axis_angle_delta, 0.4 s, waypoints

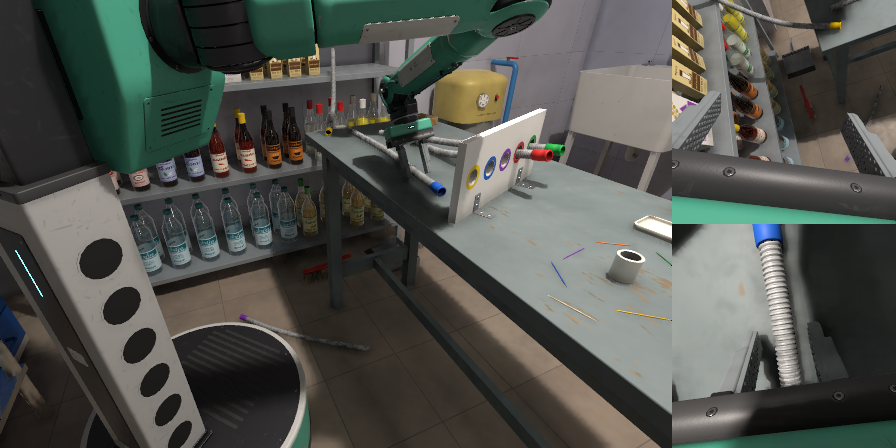R 476 -428 818, -27 -38 -88, -66 74 -12, 43. L 559 344 1222, 58 -45 -68, -81 -43 -40, 110. Camera -357 -623 1148, 77 40 -50, 44 -90 -3

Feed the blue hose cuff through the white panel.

right position: 0.0 0.0 -0.2; rotation: 0.11 -0.67 0.73 0.1; gripper: 0.2
left position: 0.0 0.0 -0.1
